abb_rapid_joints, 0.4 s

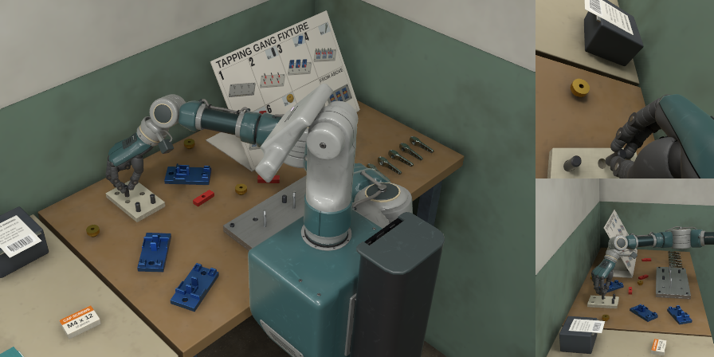R joints 79 22 -76 55 98 -57 -36, 713 -21 65, 5 6 -100, 49 87 7, 3, tips 15 39 124, 23 56 125, 6 58 125, -10 40 61, -21 39 55. Torso joints 599. Base. Camera -507 644 1159, 57 -53 -62, -68 -73 0
MoveAbsJ [79.4,22.5,-75.7,55.0,98.2,-57.0,-35.9], vmax, fine, tool0;
g_MoveTo 3.1;
Set_thumb [15.4,38.9,123.8];
Set_index [23.4,56.5,125.1];
Set_middle [5.6,57.6,124.9];
Set_ring [-9.7,40.4,60.6];
Set_little [-20.9,39.4,54.8];
Set_torso [598.5];
Set_base [0.0,0.0,0.0];

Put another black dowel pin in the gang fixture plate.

MoveAbsJ [79.7,33.4,-71.0,68.5,103.9,-67.2,-44.0], vmax, fine, tool0;
g_MoveTo 0.0;
Set_thumb [15.4,45.6,121.9];
Set_index [22.5,52.5,123.9];
Set_middle [5.5,52.7,122.9];
Set_ring [-9.7,41.4,57.1];
Set_little [-21.1,40.4,51.6];
Set_base [0.0,0.1,0.0];
